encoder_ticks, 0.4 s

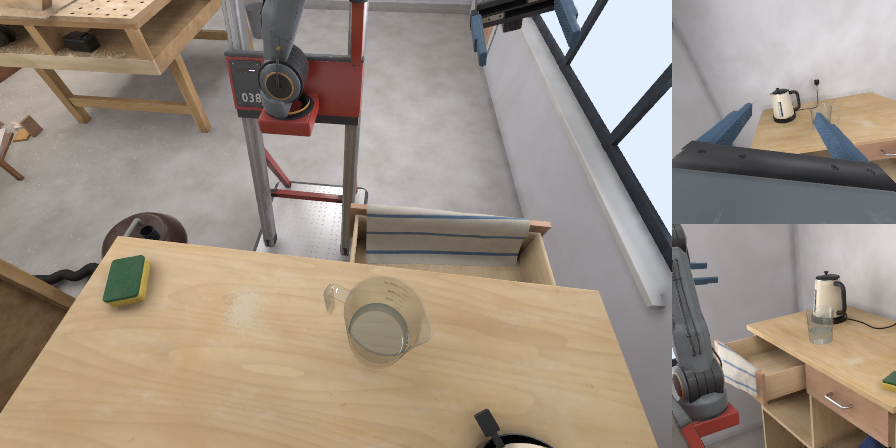R joints -92 10 108 -84 89 -43, 323 502 1238, 99 -1 -11, -4 -95 -31, 116. Torso joints 548. Camera 887 273 1480, -57 -10 -81, -14 99 -2
1005,2167,3281,1097,3059,1556,116,548

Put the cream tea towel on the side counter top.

1046,2157,3348,1184,2924,1538,101,548
